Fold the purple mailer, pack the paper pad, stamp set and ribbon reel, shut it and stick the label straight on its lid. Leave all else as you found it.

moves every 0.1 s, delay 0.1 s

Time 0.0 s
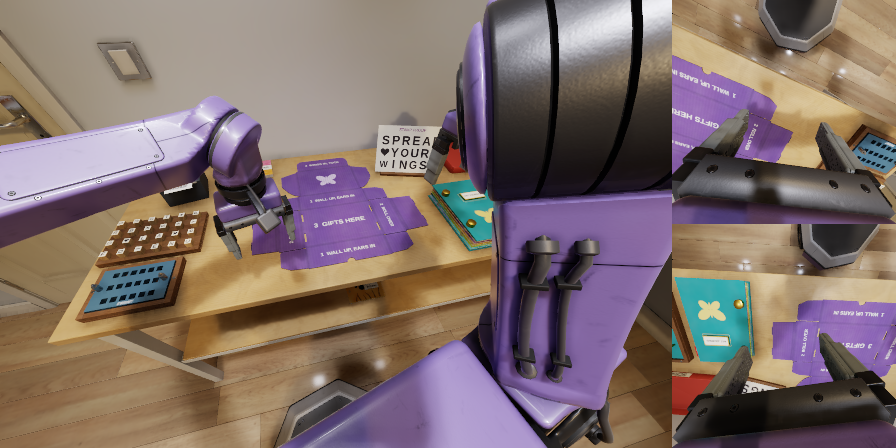C548 R562574354500600500409500458094e527508278 L465588318500600500409500458094e407531257 E475548

hold
R500498500 L500498500
R500494500e500494500 L500494500e500494500
R500488500e500488500 L500488500e500488500
R500482500e500481500 L500481500e500481500
R500476499e500477500 L500476499e500477500
R500470500e501474499 L500470500e501473499
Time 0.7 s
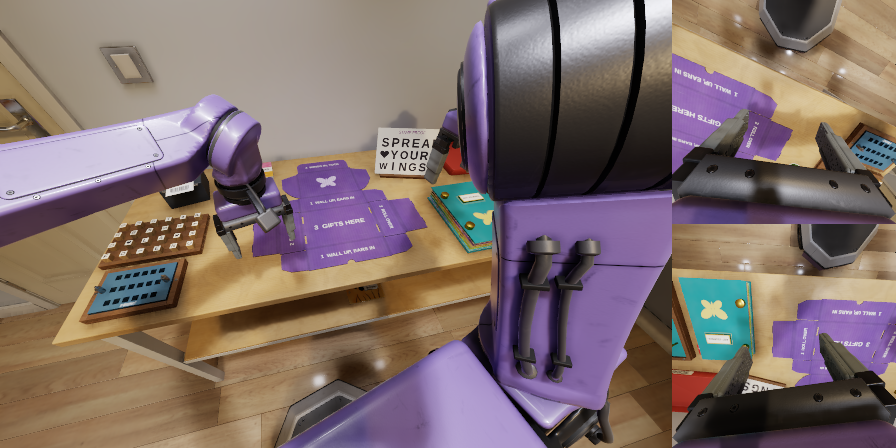C548 R562573354500600500409500458094e527508278 L465588318500600500409500458094e407531257 E475548

R500469500e501473499 L500469500e501472499
R500470500e501473499 L500470500e501472499
R500473499e500474500 L500473499e500474500
R500473500e500474500 L500474500e500474500
R500475500e500474500 L500475500e500475500
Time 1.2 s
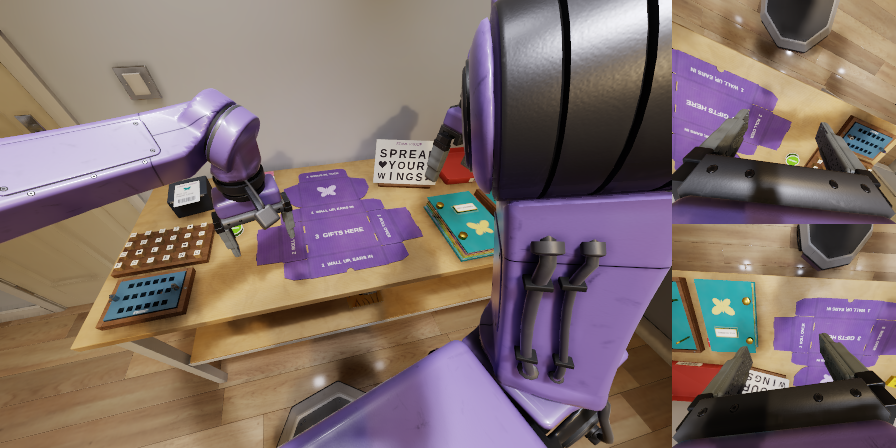C548 R562572354500600500409500458094e527508278 L465586318500600500409500458094e407531257 E475548

R500475500e500474500 L500475500e500474500
R500475500e500474500 L500474500e500474500
R500475500e500474500 L500475499e500474500
R500474500e500474500 L500475500e500475500
R500474500e500474500 L500475500e500475500
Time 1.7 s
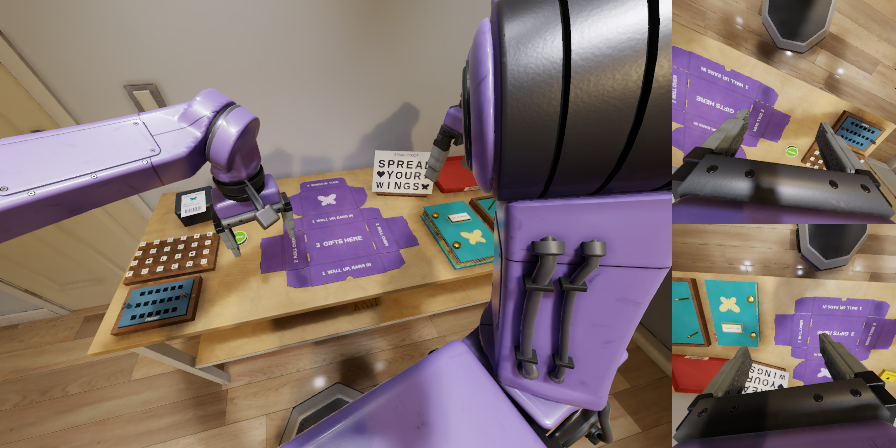C548 R562572354500600500409500458094e527508278 L465587318500600500409500458094e407531257 E475548

R500474499e500474500 L500474500e500475500
R500475500e499474500 L500474500e500475500
R500475499e499474500 L500474499e500474500
R500474500e500474500 L500474500e500474500
R500474500e500474500 L500474500e500474500
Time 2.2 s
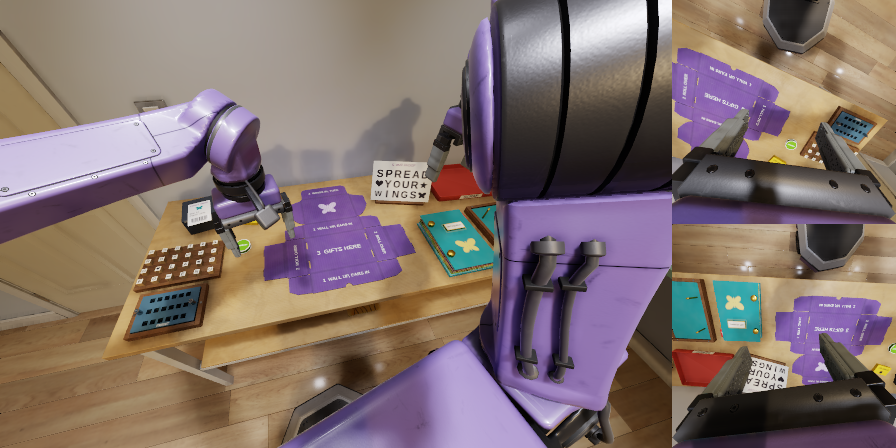C548 R562572354500600500409500458094e527508278 L465587318500600500409500458094e407531257 E475548

R500474500e500474500 L500475500e500474500
R500477500e499474501 L500477500e499475501
R500481500e498476501 L500482500e499477501
R500488500e499483501 L500488500e499485501
hold
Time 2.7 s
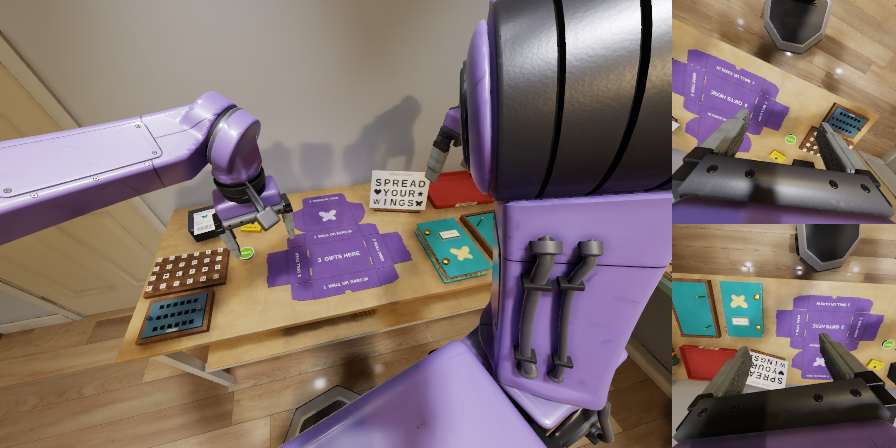C548 R562573354500600500409500458094e527508278 L465588318500600500409500458094e407531257 E475548

hold
hold
hold
L499499499500498500500
L497501499500495500500
L494503498500490500500
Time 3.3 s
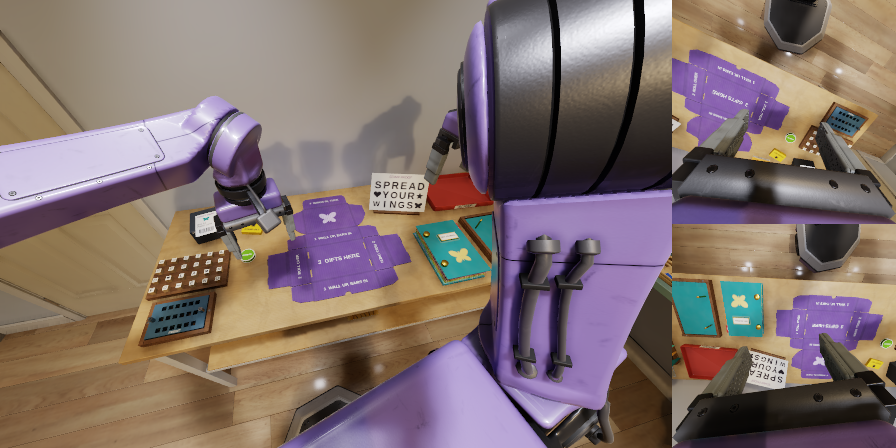C548 R562574354500600500409500458094e527508278 L465588318500600500409500458094e407531257 E475548

L491505497500486499500e490507498
L488506496500480499500e486510498
L485508495499475499500e483512497
L483510494499470499500e482513496
L480512493499466499500e480515494
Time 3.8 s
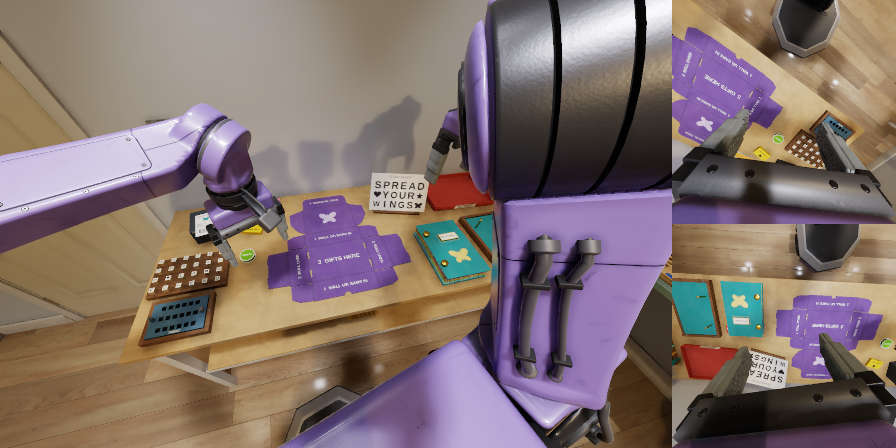C548 R562573354500600500409500458094e527508278 L462590317501600500419501441094e402534256 E475548

L478514492499462499500e477518492
L476515491499459500500e476519490
L475517490499455500500e476520489
L474518489499452500500e475522487
L474519487499449499500e475522484
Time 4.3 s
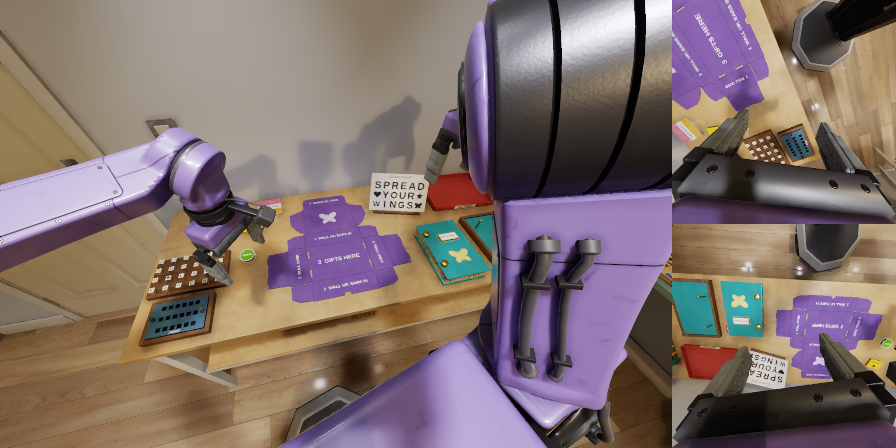C548 R563574354500600500409500458094e527508278 L452597313502600499468500405094e392542253 E475548

L473519486499447500500e475524482
L473520484499446500500e476524480
L473520483499445500500e477525479
L473521483500444500500e479523477
L474521482500444500500e480523475
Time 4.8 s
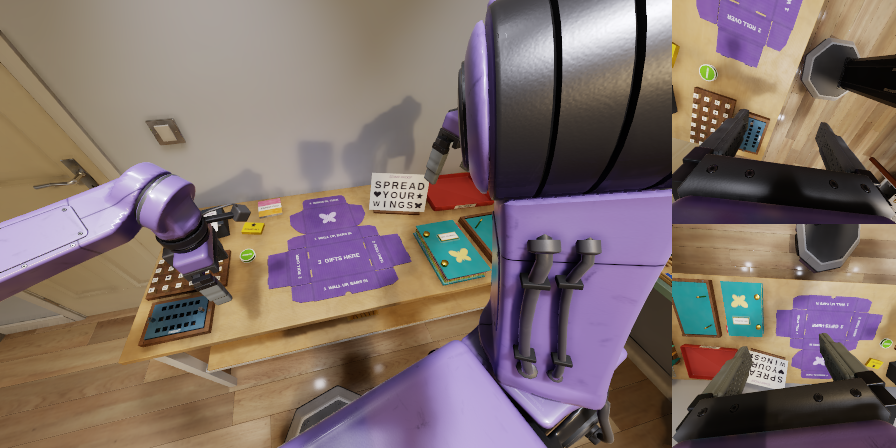C548 R563573354500600500409500458094e527508278 L440605307503600500545499410094e382552245 E475548

L475520482500445501500e483522476
L477519481500447500500e485523476
L478518481500449501500e487520476
L480517481500452500500e488517474
L481515482500455501500e490515476
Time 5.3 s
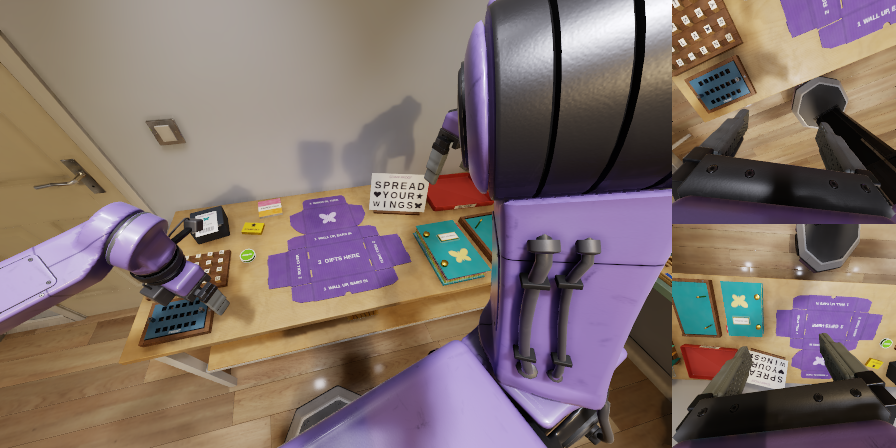C548 R563574354500600500409500458094e527508279 L429614299502600503596499471094e374562234 E475548

L483514483500458501500e492513478
L485512484501462501500e494513480
L487511486501466501500
L489509488501471501500
L491507490500477501500
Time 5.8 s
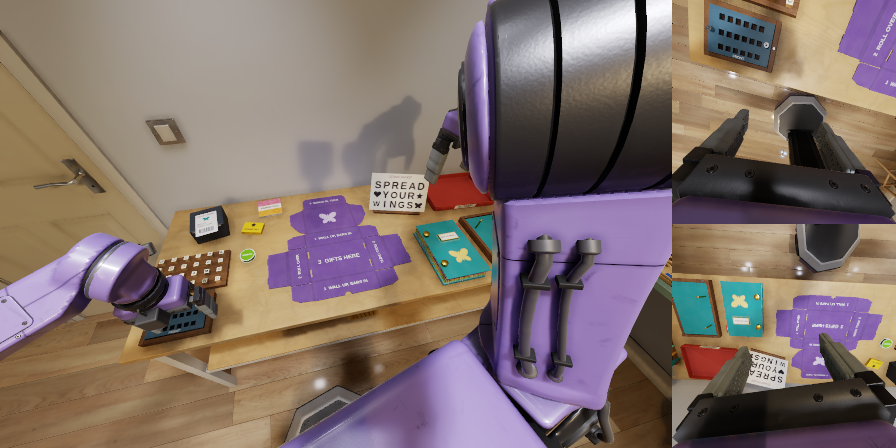C548 R563573354500600500409500458094e527508278 L422620292499600504595500532094e370568224 E475548

L494505492500482500500
L496503494500488500500
L498502497501493500500
hold
hold
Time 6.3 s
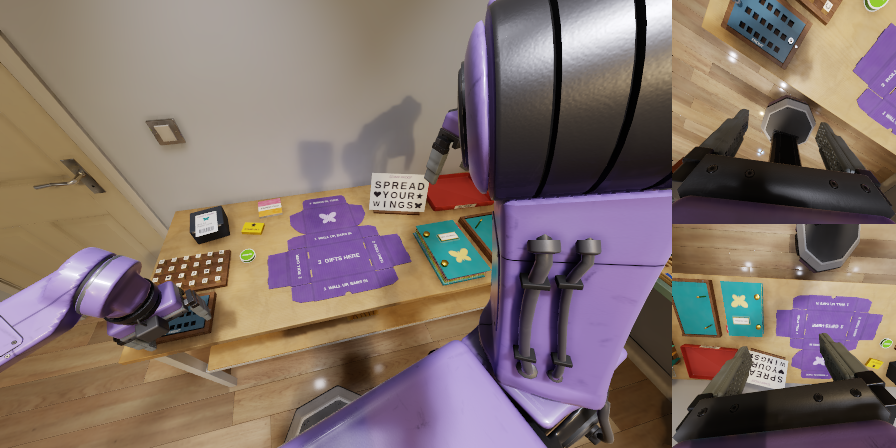C548 R563573354500600500409500458094e527508278 L419622289497600504583500556094e369570220 E475548

hold
R499501500
R496503503
R490508507500500501500
R482515514501500502500
R472524520501500504500
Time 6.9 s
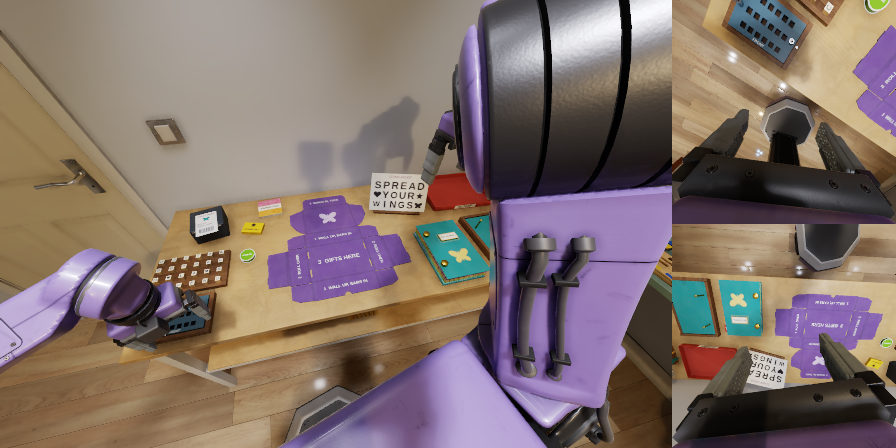C548 R561575355500600500409500458094e527508279 L419622289497600505583500556094e369570220 E475548

R462533525502501506500e501505516
R451541528502502508500e502506520
R439548529502503510500e502508523
R428554528501504512500e500511527
R416560524500506515500e500514530
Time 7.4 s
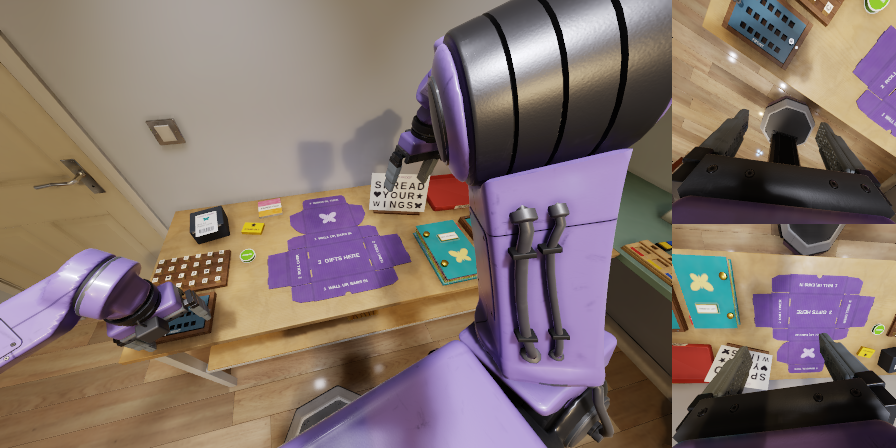C548 R541591367489599502409491460094e527511287 L419622289497600505583500556094e369570220 E475548

R406564518499508518500e500517532
R396566511498512521500e501520534
R389564502496515523500e501523534
R383558492493519525500e502525535
R380550483489524527500e504528535
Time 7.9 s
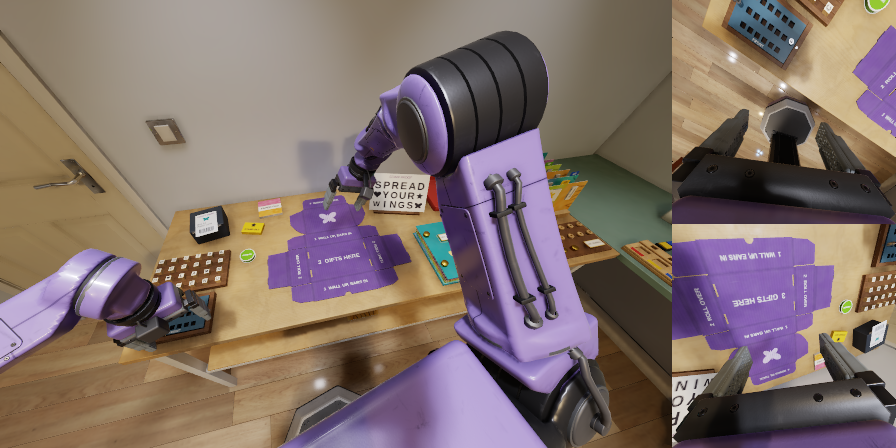C548 R499619373463593503410465475094e527519301 L419622289497600505583500556094e369570220 E475548

R381540477485528528500e506531535
R385529473481533528500e507534534
R392517472477537526500e509536533
R402505473473540525500e510537532
R414496477468543522500e513539530
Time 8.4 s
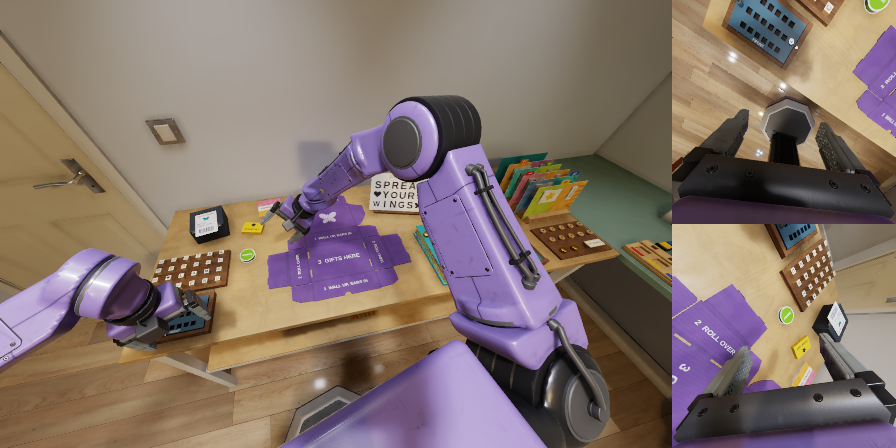C548 R450634363432573506430433527094e528532315 L419622289497600505583500556094e369570220 E475548

R430490482464545519500e514540528
R446487488460547515500e516542526
R464487492459547510500e518541523
R480491494459545504500e518541520
R495495494460541499500e517537516
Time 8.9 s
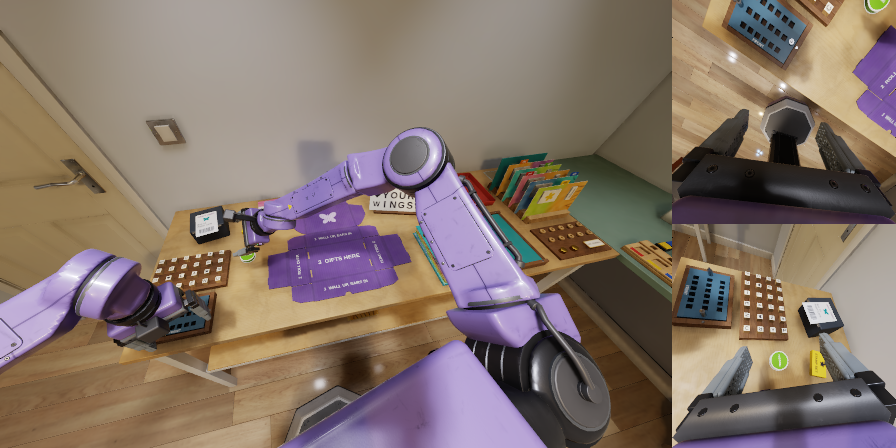C548 R423630356425563520487457589094e532549326 L419623289497600505583500556094e369570220 E475548

R506498491463536495500e515532512
R515499489465532492500e513526509
R520500486468529490500e512524507
R524499484469526489500e511523506
R526497483471524488500e512520504
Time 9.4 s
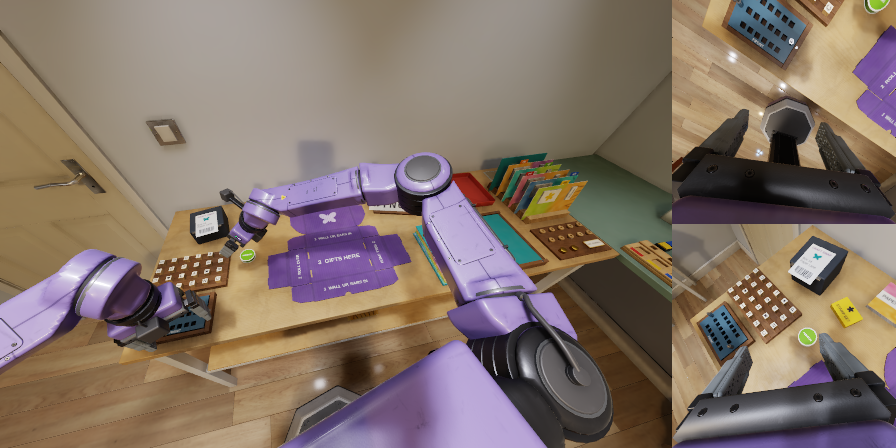C548 R427630352442580516536507593094e539563332 L419623289497600505583500556094e369570220 E475548

R527495483473521488500e512518503
R527493484475519489500e509517503
R525492484477516489500e510514502
R524491485480514490500e508514502
R522492486482511491500e507513502
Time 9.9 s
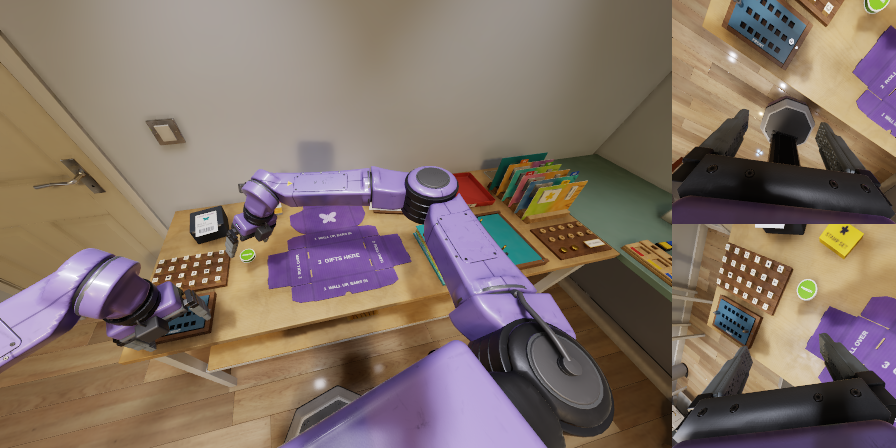C548 R438627345458591498564532570094e544571333 L419622289497600505583500556094e369570220 E475548

R519491488485510493500e506509502
R515492490488507494500e505506501
R511494493491506495500e503505500 Le500501500
R508496495494503496500e500505500
R504498498496502498500e501501500
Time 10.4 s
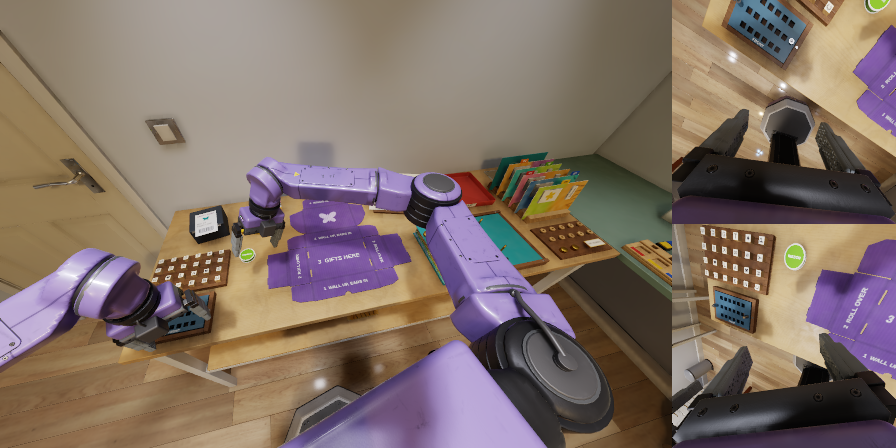C548 R446623340465593485576537554094e547574334 L419622289497600505583500556094e369570220 E475548

R502499499
hold
hold
hold
B497500496
B490500486
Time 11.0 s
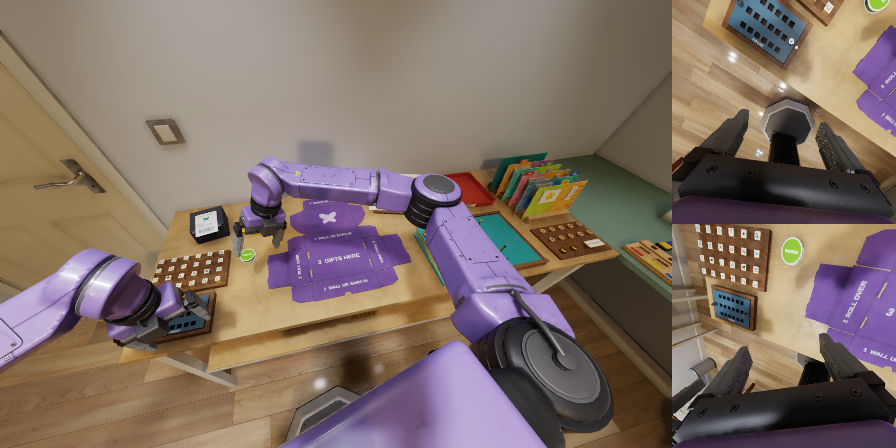C548 R446623340466593483577538552094e547575334 L419622289497600505583500556094e369570220 E475548

B479501470
R503498498 B468501454
L504498498 B458502440
R504497498 B451503431
R502499499 L502499499 B446504423
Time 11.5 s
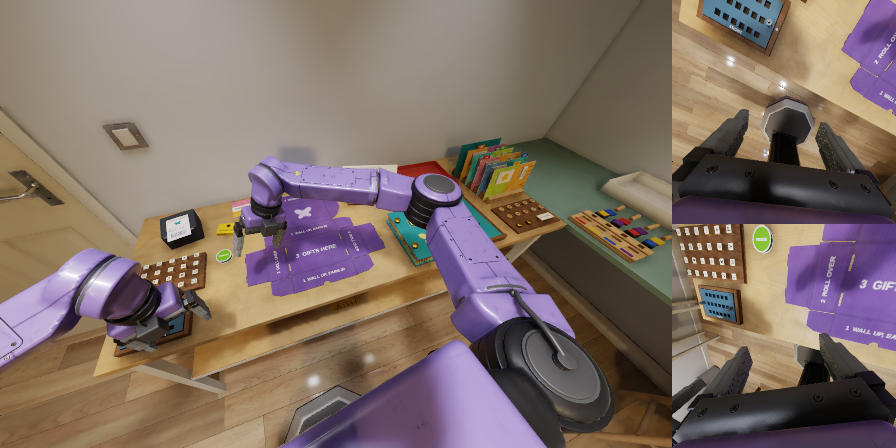C548 R447623340466593483577538552094e544575336 L419623289497600505583500556094e368570218 E475548

B444504423
B445504425
B449503430
B456503438
B465502451
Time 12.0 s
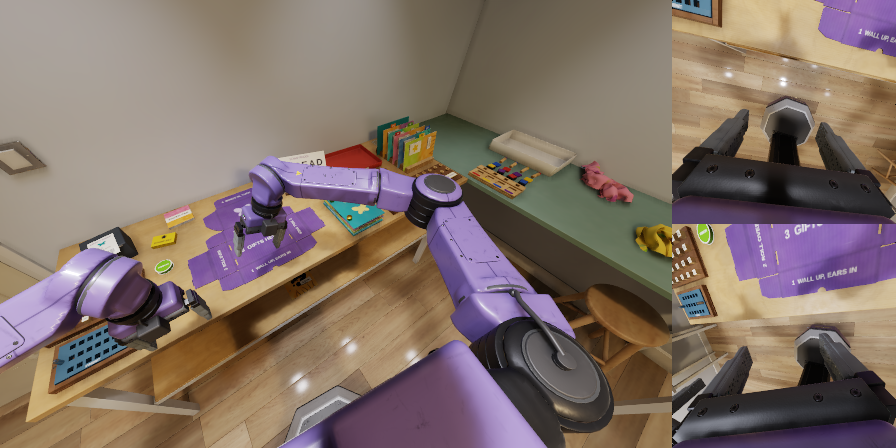C548 R447623340466592483577538552094e547575334 L419622289497600505583500556094e369570221 E475548

B475501465
R497501501 B486501483
R496501501 L497501501 B499500495
L497501500 B514501503
B528501507
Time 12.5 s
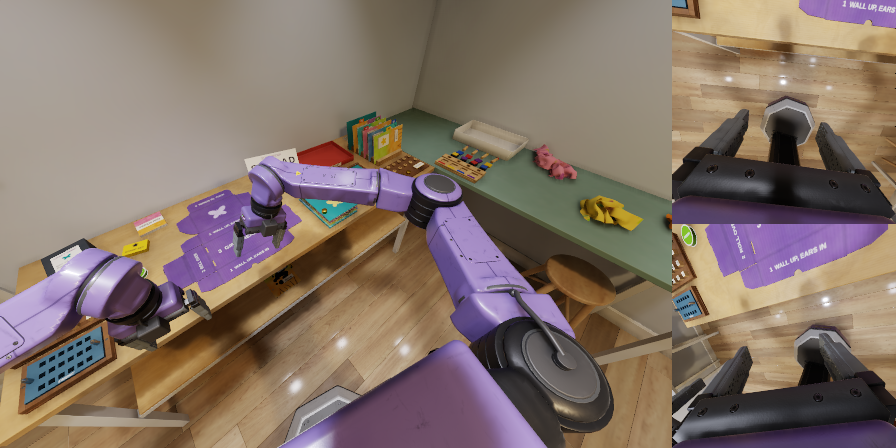C548 R446623340466592483576538552094e547575334 L419622289497600505583500556094e369570221 E475548

B541501508
B552501508
L499501503499500500500 B561501512
B566501514
B568501515
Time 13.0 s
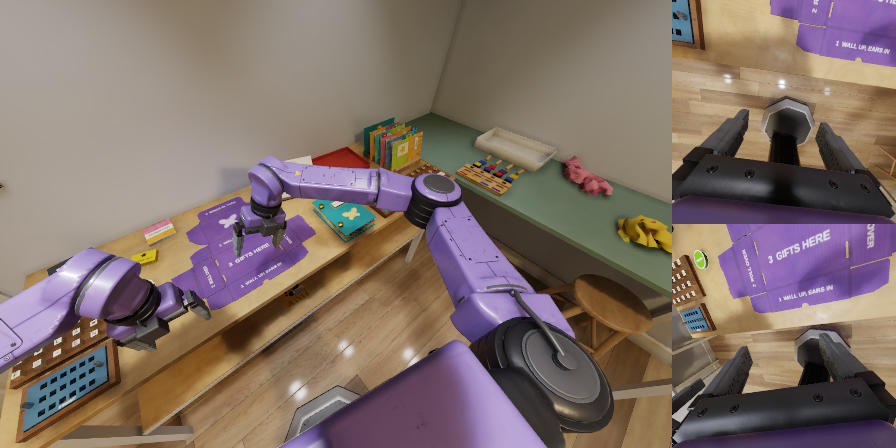C548 R446623340466593483577538552094e549575330 L419622289497600505583500556094e370570218 E475548

B567501516
R500500499 B564501516
B557501513
B547501511
B534500508
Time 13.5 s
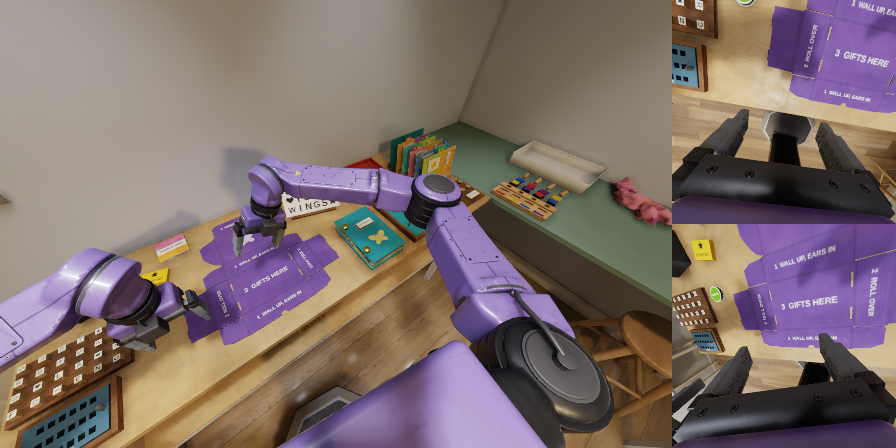C548 R447623340466593482577538552094e549575330 L419623289497600504583500556094e371570218 E475548

B520500504
hold
hold
hold
hold
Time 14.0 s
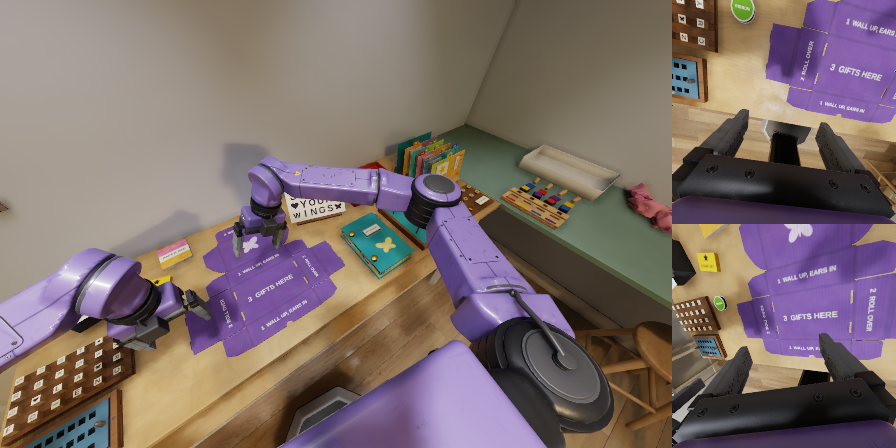C548 R446623340466593483577538552094e547575334 L419622289497600504583500556094e369570220 E475548

hold
hold
hold
hold
hold
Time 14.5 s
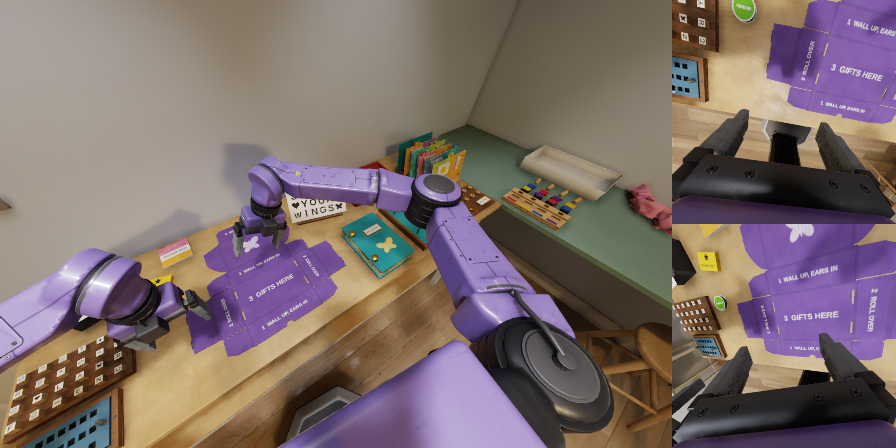C548 R447623340466593483577538552094e548575333 L419622289497600504583500556094e369570220 E475548

hold
hold
E505500
E526502
E556505
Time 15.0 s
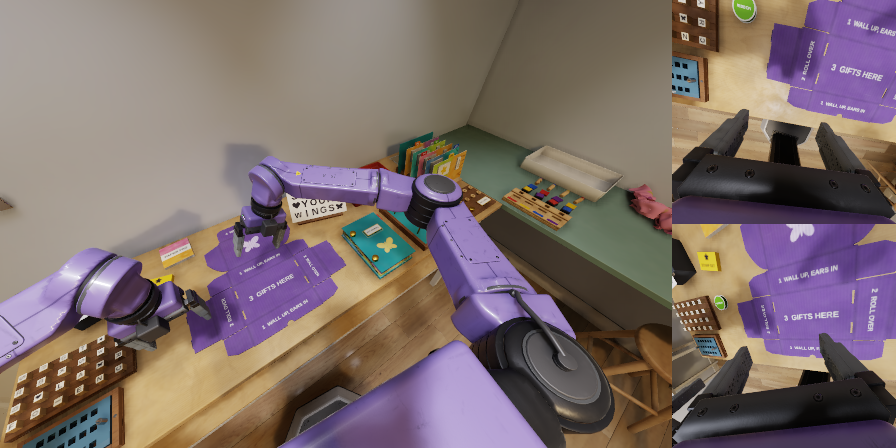C548 R447623340466593483577538552094e548575333 L419622289497600504583500556094e369570221 E475548

E583507
E593508
E580507
hold
hold
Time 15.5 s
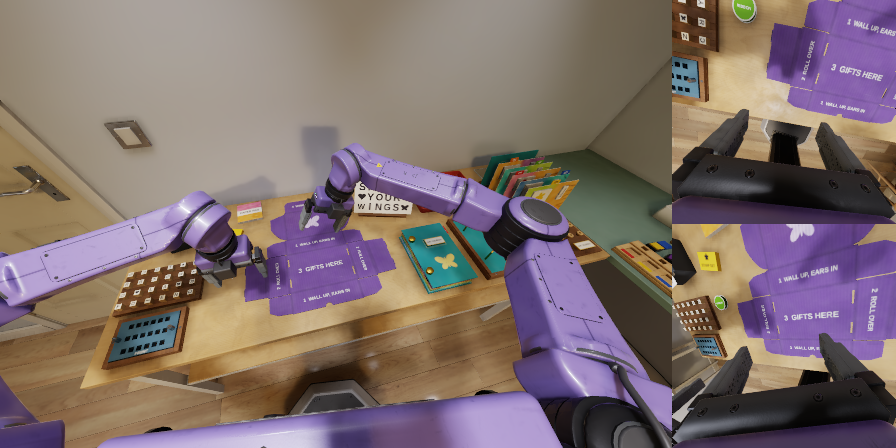C550 R492622352462593497591538519094e583574308 L447622315499600505598500521094e375569270 E497550

hold
hold
hold
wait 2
R501522499500500500460 L501522499500500500460
R502544498500500500460 L501544499500500500460
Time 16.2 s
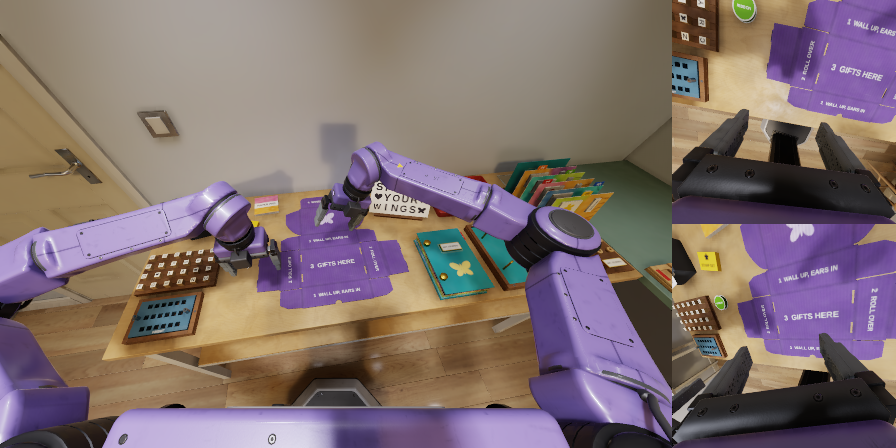C550 R498622352462593499592538514094e587574303 L452622318499600505599500515094e377569277 E500550

R502564498500500500460 L502564498500500500460
R502566499500500500460 L502566499500500500460
R502564498500501500460 L502564498500501500460
R502559497500501500480 L502559497500501500480
R502548498 L501547498
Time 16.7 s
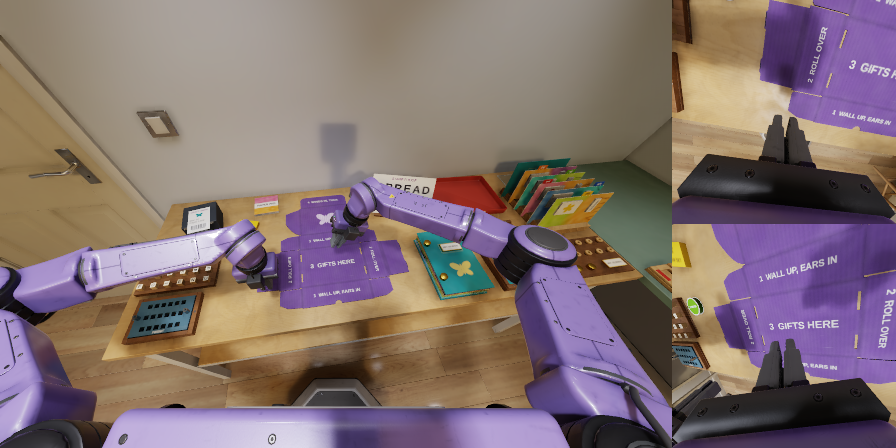C550 R499648351462593499592538514000e587585302 L452648317499600505599500515000e378577278 E500550

R501534499501500500500 L501534499
R500519500 L500518500
L500508500
hold
R500499499
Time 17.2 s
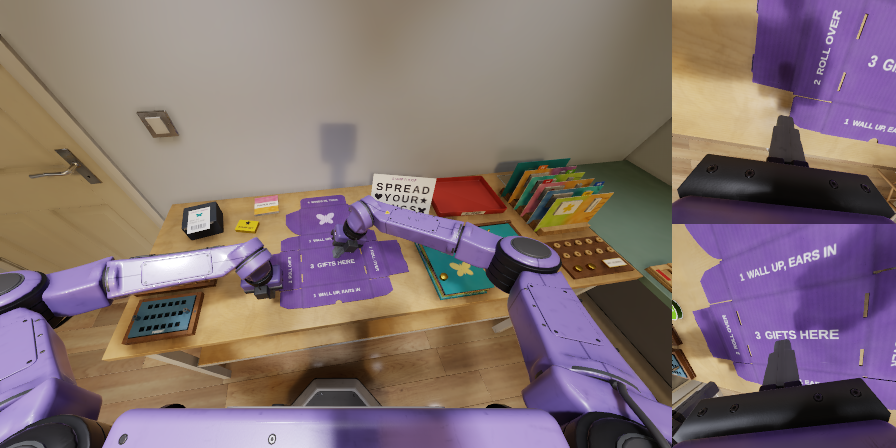C550 R499660351462593499592538514000e585591301 L453659317499600505599500515000e380582280 E500550

hold
R500503500 L500503500
R497519501500501500500 L497521502e501511499
R495536502 L495540503500501500500e503520499
R494543501 L496544503e505520501
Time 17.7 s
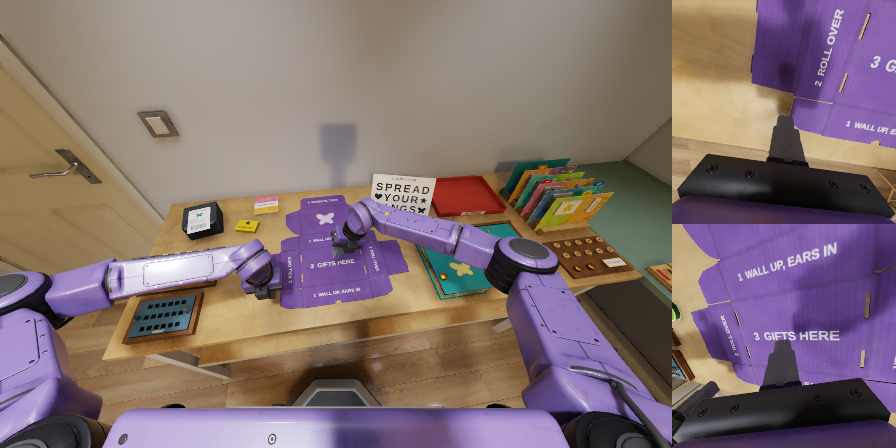C550 R499663352462593499592538514000e585592302 L452663318499600505599500515000e380583280 E500550

R497537501 L500534503
R499522500 L506517502
R501510499 L510506501
L510496501
L506488502
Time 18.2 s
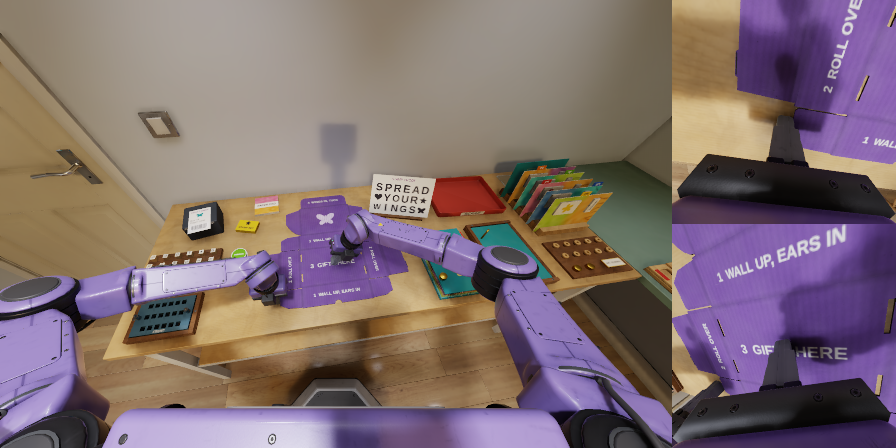C550 R498673353462592500592538513000e580598302 L453674319499600505599500514000e383589283 E500550

L507479503
L511473503
L516471504
L521473505
L527479506
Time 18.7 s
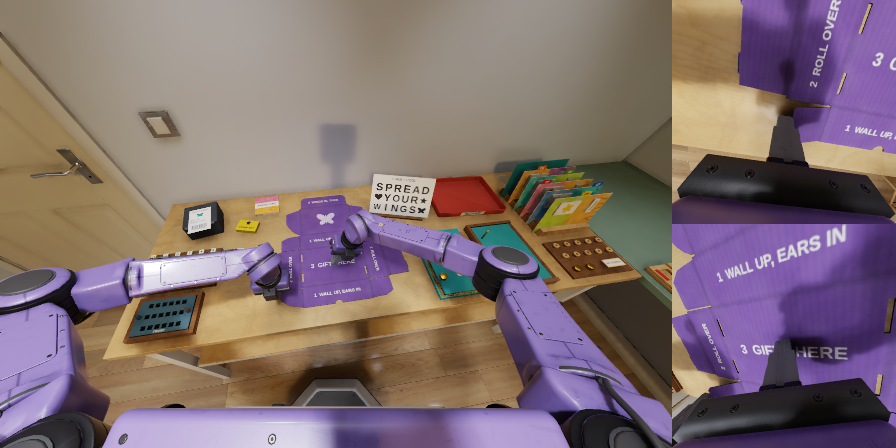C550 R498673353462593500592538514000e581598302 L457665319498600505599501514000e384586284 E500550

L532486507
L539494508501500497500
L544502509501500494500
L546513509501500492500
L543517508501500491500
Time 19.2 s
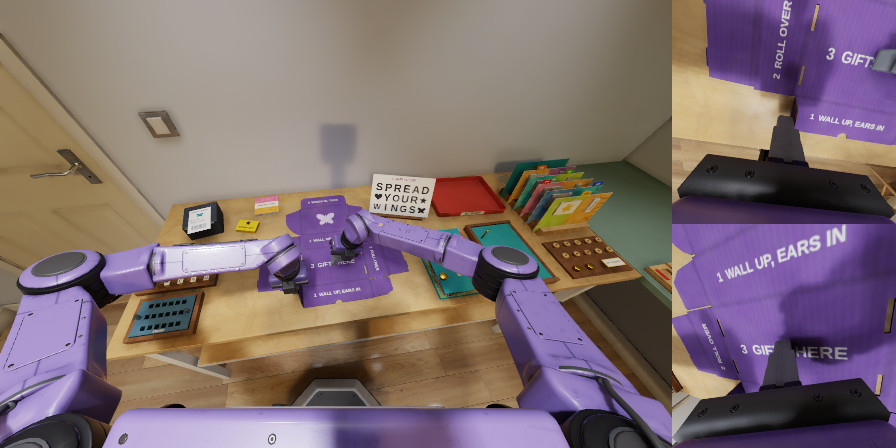C550 R498673352462592500592538514000e580598301 L471660321502600505599497514000e391586292 E500550

L535527505501500493500
L527532504e520525506
L517528503
L509519503
L503509502
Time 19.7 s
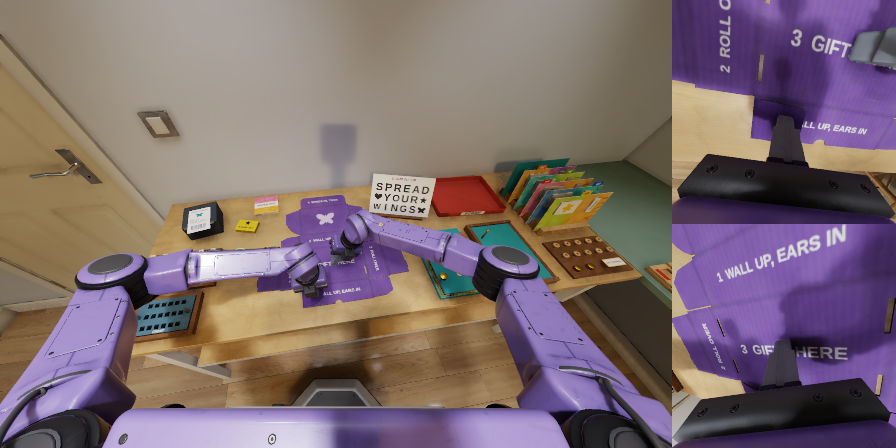C550 R498673352462592500592538513000e581598301 L484670323509599506599490514000e401595296 E500550

L499500501
L490481500
L480460498
L467447497500500501500
L458449497499500503500
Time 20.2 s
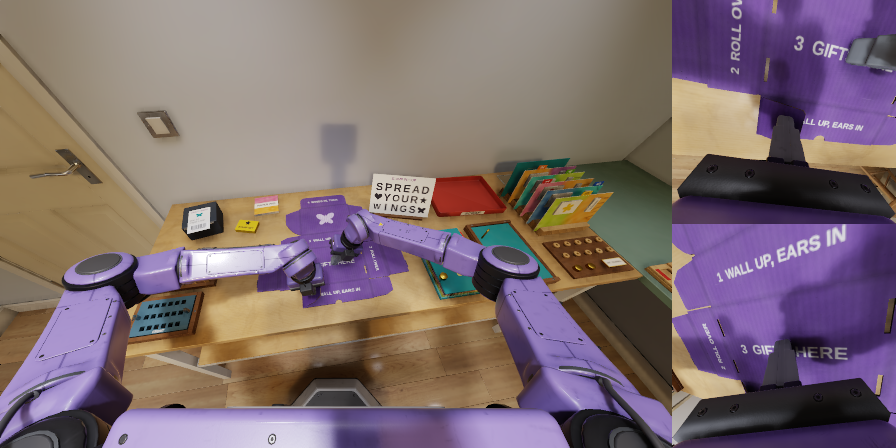C550 R497673352462592500591538513000e580598301 L481663323509599507599490514000e398593295 E500550

L449465507499500505500
L446481520499500506500
L451495538499500505500
L459502551499500504500
L468505560
